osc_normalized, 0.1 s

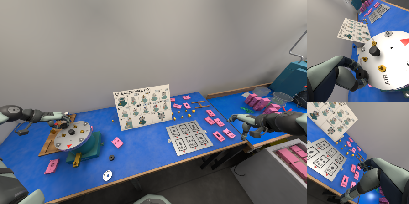R 444 -365 1076, -1 -2 -100, 99 16 -1, 81, tips 13 -10 103, 18 89 104, 3 90 105, -11 90 102. L 437 549 1006, 1 0 -100, -76 65 -1, 24, tips 13 -21 104, 20 -57 105, 4 -57 105, -9 -36 47. Base. Camera 138 7 1502, 74 6 -67, 8 -100 0

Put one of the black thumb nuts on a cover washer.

[0.000, 0.000, 0.000, 0.000, 0.000, 0.000, -1.00, 0.000, 0.000, 0.000, 0.000, 0.000, 0.000, 0.000, 0.000, 0.000, 0.000, 0.000, 0.000, 0.000, 0.000, 0.000, 0.000, 0.000, 0.000, 0.59, -0.006, 0.080, 0.021, 0.003, -0.053, 0.009, -0.005, -0.041, 0.013, 0.000, 0.000, 0.000, 0.000, 0.000, 0.000]
